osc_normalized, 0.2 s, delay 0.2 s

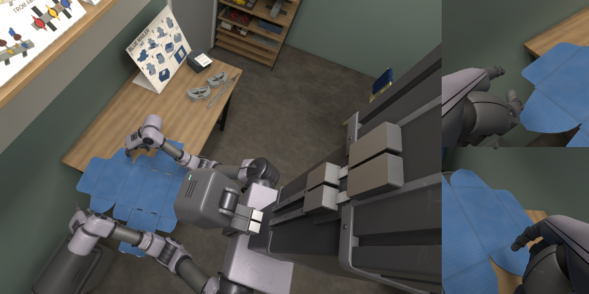R 615 -228 896, 1 1 -100, 82 57 2, 54, tips 15 0 125, 25 93 126, 5 44 74, -11 40 66, -27 38 60. L 645 112 903, -5 -22 -97, -98 20 0, 0, tips 33 -78 96, 30 -143 97, 5 -40 64, -11 -38 58, -27 -36 55. Base. Camera 190 99 1940, 4 -43 -90, -95 -30 10

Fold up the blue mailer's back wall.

[0.000, 0.000, 0.000, 0.000, 0.000, 0.000, -0.12, 0.000, 0.000, 0.000, 0.000, 0.000, 0.000, 0.000, 0.000, 0.000, 0.000, 0.000, 0.000, 0.000, 0.000, 0.000, 0.000, 0.000, 0.000, 0.000, 0.000, 0.000, 0.99, 0.000, 0.000, 0.000, 0.000, 0.000, 0.000, 0.000, 0.000, 0.000, 0.000, 0.000, 0.000, 0.000, 0.000, 0.000, -0.007, 0.214, -0.061]
